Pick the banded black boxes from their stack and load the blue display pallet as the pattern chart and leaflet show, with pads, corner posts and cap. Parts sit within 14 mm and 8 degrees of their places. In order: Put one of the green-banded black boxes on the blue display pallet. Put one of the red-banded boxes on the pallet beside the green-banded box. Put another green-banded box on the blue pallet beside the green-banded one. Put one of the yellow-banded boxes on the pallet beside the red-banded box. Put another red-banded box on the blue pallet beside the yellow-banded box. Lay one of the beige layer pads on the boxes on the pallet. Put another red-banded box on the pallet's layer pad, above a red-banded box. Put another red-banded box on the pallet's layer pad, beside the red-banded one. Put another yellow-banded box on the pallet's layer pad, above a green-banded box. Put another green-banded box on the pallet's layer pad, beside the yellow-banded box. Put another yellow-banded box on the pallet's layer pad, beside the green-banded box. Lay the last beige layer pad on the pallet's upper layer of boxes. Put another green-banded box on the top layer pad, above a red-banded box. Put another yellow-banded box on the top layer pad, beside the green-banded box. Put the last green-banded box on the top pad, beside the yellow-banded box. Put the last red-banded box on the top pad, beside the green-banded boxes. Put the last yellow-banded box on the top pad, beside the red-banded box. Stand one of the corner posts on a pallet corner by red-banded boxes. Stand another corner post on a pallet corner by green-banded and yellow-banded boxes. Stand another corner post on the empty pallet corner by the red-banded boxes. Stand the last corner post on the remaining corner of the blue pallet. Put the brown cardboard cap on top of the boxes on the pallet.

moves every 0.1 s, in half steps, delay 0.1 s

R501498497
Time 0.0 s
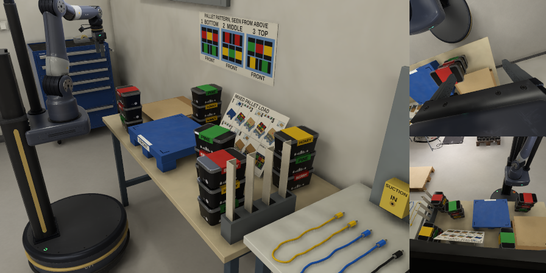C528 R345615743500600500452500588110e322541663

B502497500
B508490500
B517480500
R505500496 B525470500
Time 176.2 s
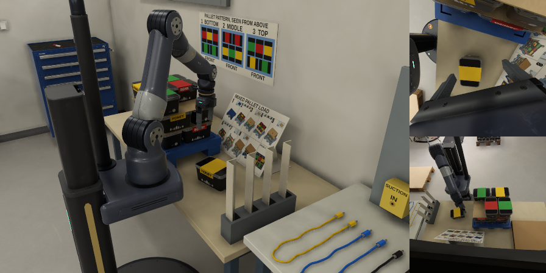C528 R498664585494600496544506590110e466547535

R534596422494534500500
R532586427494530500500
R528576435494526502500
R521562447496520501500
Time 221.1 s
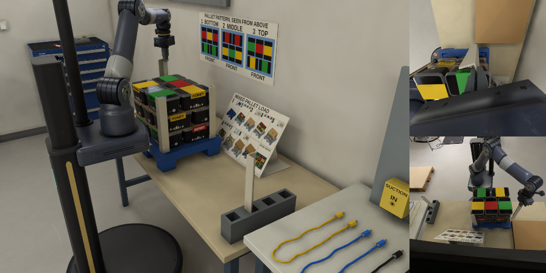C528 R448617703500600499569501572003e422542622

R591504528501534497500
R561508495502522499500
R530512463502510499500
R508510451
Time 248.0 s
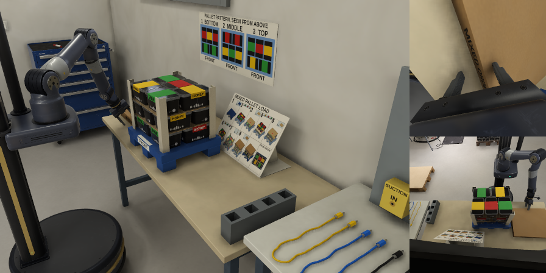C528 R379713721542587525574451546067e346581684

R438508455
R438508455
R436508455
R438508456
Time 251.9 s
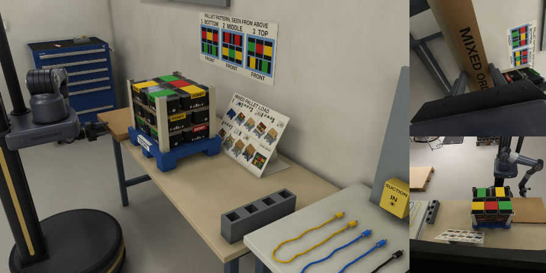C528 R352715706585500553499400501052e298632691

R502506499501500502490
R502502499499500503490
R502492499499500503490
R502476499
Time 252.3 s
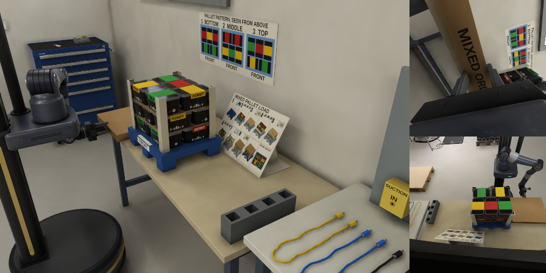C528 R352714706585498553498400500044e298632691

R503452503
R504432505
R507412510
R509394514
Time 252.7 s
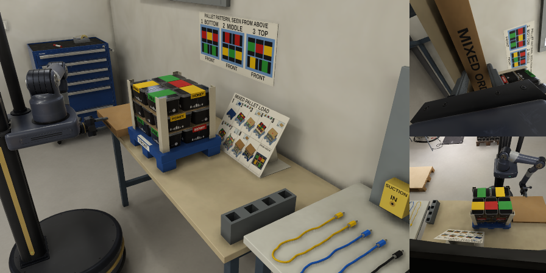C528 R353705706585500553500400501044e299623693

R511384515
R512380513
R514382512
R515378514
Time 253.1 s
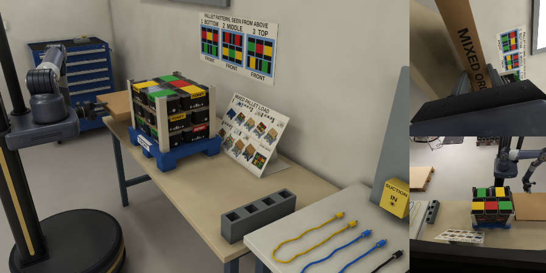C528 R355682710585501553500400501044e302598692

R516380512
R519380509501498497500
R525380505
R528380502
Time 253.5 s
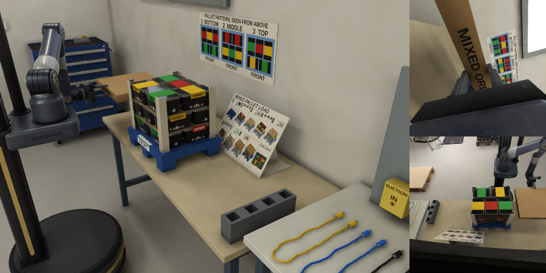C528 R358656713584501554500400502044e308571684

R532380494
R536386487
R542388479
R549394470
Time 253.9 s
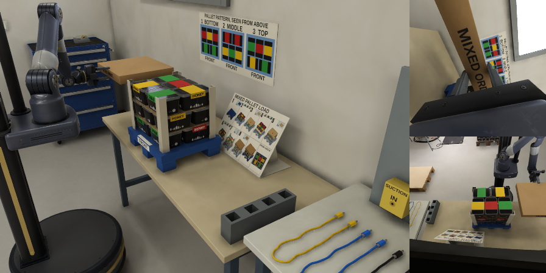C528 R365631712584501554500400502044e316547665

R559402454
R566420442
R572440427
R576460415
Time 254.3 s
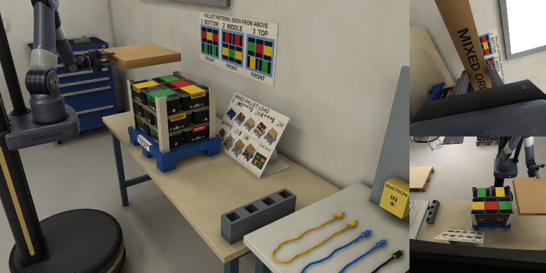C528 R377610703584501554500400502044e324531641

R576480407
R572494402502500499500
R569504399
R566510398501502497500
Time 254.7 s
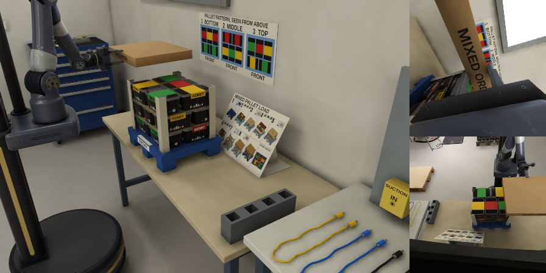C528 R393605684583500555500400501044e330526625

R566512396
R562514397
R557510394
R552508392
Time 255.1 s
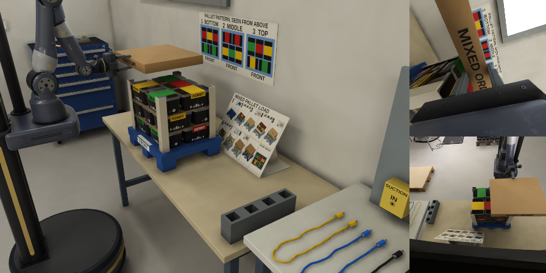C528 R407608663583500556500400500044e340526618

R549508388500502500500
R547506389
R540504400
R533504412
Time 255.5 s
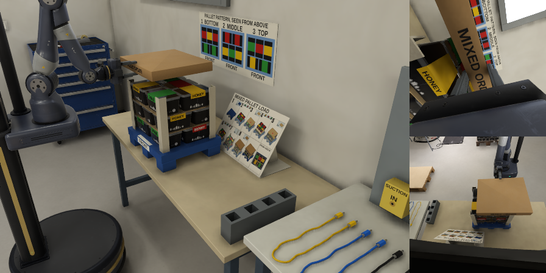C528 R416610643583500556500400500044e348528606

R523504434
R515502453
R507500475
R502498493
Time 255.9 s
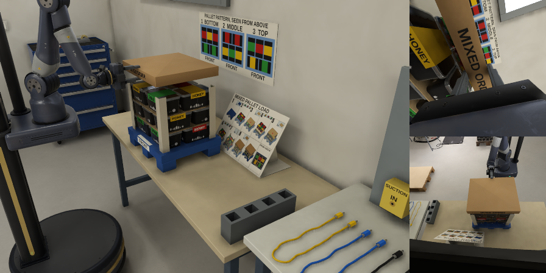C528 R423611625583500555500400500044e352529597

hold
hold
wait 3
R498498501
hold
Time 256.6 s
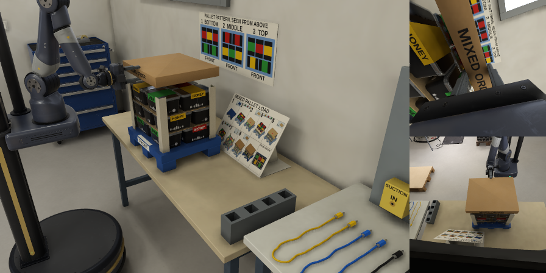C528 R424611624584500555500400500044e352529597

R500498500
hold
R500498500
R498510501501498497500
R497532499501496497500
R499548498
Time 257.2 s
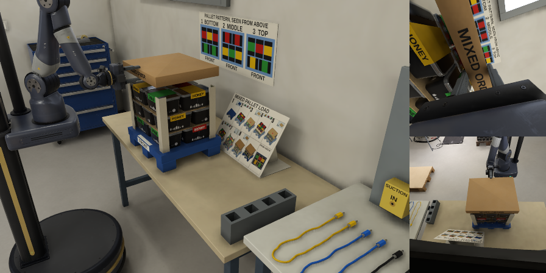C528 R423612624583500556500400500044e354530596

R501554497
R500546500
R498536501
R498528501
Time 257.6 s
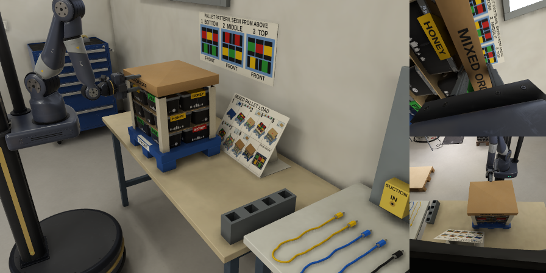C528 R424622624583499556500400499044e369538592

R500528500
R500528500
R500530500
R498528501
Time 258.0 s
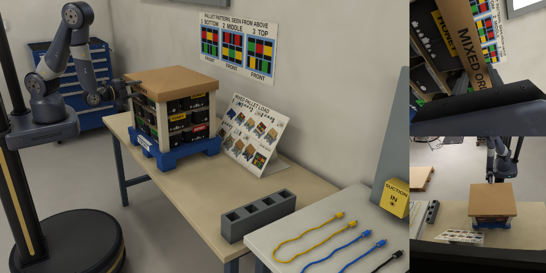C528 R423629624583499556500400500044e377545590

R498524501
R498518501
R500510500
R500504500
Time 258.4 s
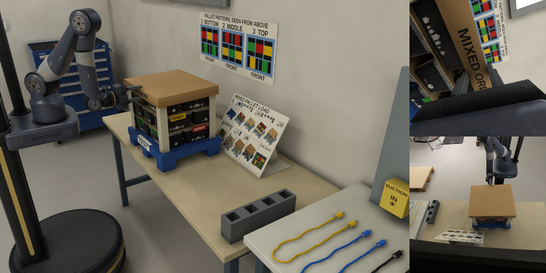C528 R423634624583499556500400499044e383550589

hold
hold
hold
R499502498498500501516
hold
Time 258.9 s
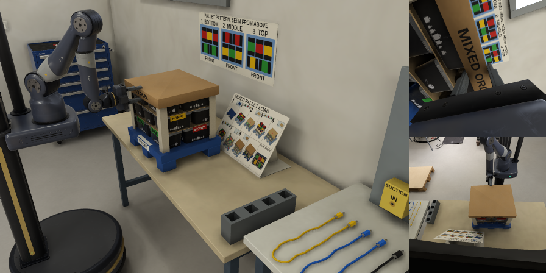C528 R423635624583499556499400499044e384551589

R498502501
hold
hold
hold
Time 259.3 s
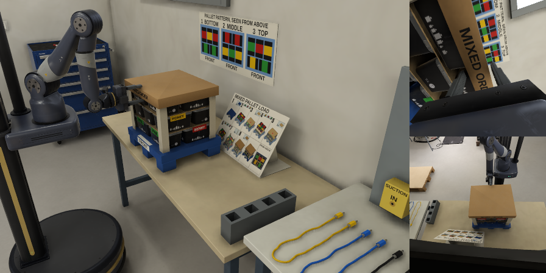C528 R423635624583499556500400500060e383551589

R495498497
R487498492
R478500484
R471500480
R466496477500500500540
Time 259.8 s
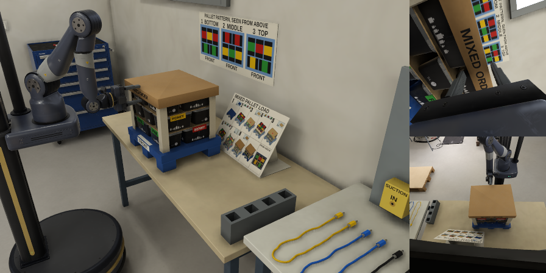C528 R421635622583500556500400500060e383551586

R461494475500500500540
R458490471500500500540
R453486469500498500535
R452480467500498500500
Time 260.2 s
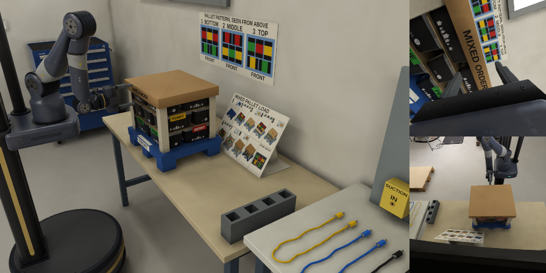C528 R413634617583500556500400500084e379551577

R453478469
R461480477
R471482480
R482488489
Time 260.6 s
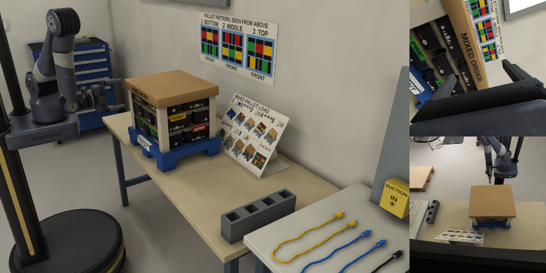C528 R404630611583499557500400499110e368547567

R492494496
hold
hold
hold
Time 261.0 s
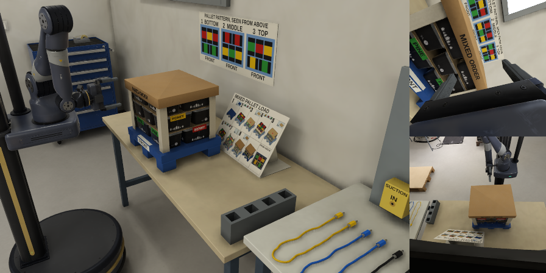C528 R401628609582499557500400499110e364545565

hold
hold
hold
hold
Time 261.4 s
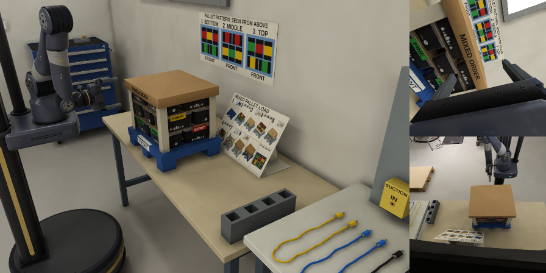C528 R401628609582499557500400499110e364545565

hold
hold
hold
hold
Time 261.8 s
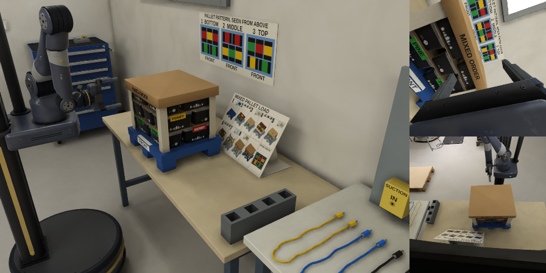C528 R401628609582499557500400499110e364545565

done
